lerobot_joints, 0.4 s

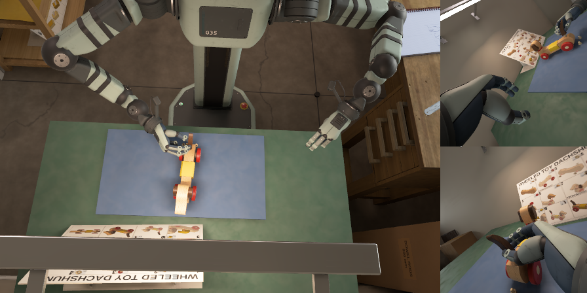R joints 76 58 38 117 -53 0 -43, 419 -101 101, 9 98 -20, 99 -7 11, 10, tips 13 28 104, 20 50 105, 5 52 105, -8 36 46. L joints 145 102 43 126 46 -8 -98, 426 287 184, 24 -23 -94, -72 61 -33, 42, tips 13 -12 105, 20 -67 105, 6 -66 105, -8 -34 56. Torso joints 791. Base. Camera 752 -54 1065, -32 6 -95, -1 100 6
{"right_j1.pos": 76.0, "right_j2.pos": 58.4, "right_j3.pos": 38.2, "right_j4.pos": 117.1, "right_j5.pos": -52.6, "right_j6.pos": -0.1, "right_j7.pos": -43.5, "right_grip.pos": 13, "right_thumb_x.pos": 12.6, "right_thumb_y.pos": 27.7, "right_thumb_z.pos": 104.4, "right_index_x.pos": 19.7, "right_index_y.pos": 49.7, "right_index_z.pos": 105.4, "right_middle_x.pos": 5.0, "right_middle_y.pos": 51.5, "right_middle_z.pos": 105.1, "right_ring_x.pos": -8.4, "right_ring_y.pos": 35.7, "right_ring_z.pos": 46.5, "left_j1.pos": 145.0, "left_j2.pos": 101.6, "left_j3.pos": 42.7, "left_j4.pos": 126.2, "left_j5.pos": 45.9, "left_j6.pos": -8.2, "left_j7.pos": -98.2, "left_grip.pos": 53, "left_thumb_x.pos": 12.8, "left_thumb_y.pos": -11.6, "left_thumb_z.pos": 104.6, "left_index_x.pos": 20.4, "left_index_y.pos": -66.8, "left_index_z.pos": 105.3, "left_middle_x.pos": 5.5, "left_middle_y.pos": -66.3, "left_middle_z.pos": 104.9, "left_ring_x.pos": -8.3, "left_ring_y.pos": -33.7, "left_ring_z.pos": 55.6, "t1.pos": 790.7, "forward.pos": 0.0, "left.pos": 0.0, "turn_left.pos": 0.0}

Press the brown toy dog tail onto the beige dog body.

{"right_j1.pos": 73.9, "right_j2.pos": 56.9, "right_j3.pos": 38.5, "right_j4.pos": 114.7, "right_j5.pos": -54.2, "right_j6.pos": -0.7, "right_j7.pos": -43.4, "right_grip.pos": 0, "right_thumb_x.pos": 14.6, "right_thumb_y.pos": 43.9, "right_thumb_z.pos": 98.5, "right_index_x.pos": 18.2, "right_index_y.pos": 40.6, "right_index_z.pos": 102.3, "right_middle_x.pos": 5.3, "right_middle_y.pos": 43.9, "right_middle_z.pos": 102.0, "right_ring_x.pos": -8.4, "right_ring_y.pos": 35.8, "right_ring_z.pos": 46.4, "left_j1.pos": 145.0, "left_j2.pos": 101.7, "left_j3.pos": 42.7, "left_j4.pos": 126.2, "left_j5.pos": 45.9, "left_j6.pos": -8.2, "left_j7.pos": -98.2, "left_grip.pos": 52, "left_thumb_x.pos": 12.9, "left_thumb_y.pos": -11.7, "left_thumb_z.pos": 104.6, "left_index_x.pos": 20.7, "left_index_y.pos": -66.6, "left_index_z.pos": 105.3, "left_middle_x.pos": 5.6, "left_middle_y.pos": -66.2, "left_middle_z.pos": 104.8, "left_ring_x.pos": -8.3, "left_ring_y.pos": -33.3, "left_ring_z.pos": 55.4, "t1.pos": 790.7, "forward.pos": 0.1, "left.pos": -0.2, "turn_left.pos": 0.0}
